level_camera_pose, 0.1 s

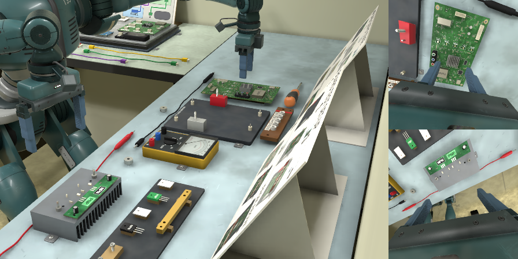R -270 453 868, 0 100 0, -61 0 -80, 110. L 158 532 1432, 0 100 0, 35 1 94, 60. Base. Camera 1413, 0 46 89, 100 0 0
R432613467500600500439500420110 L539633608500600500535501594060 B500500500

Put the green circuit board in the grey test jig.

L540637608
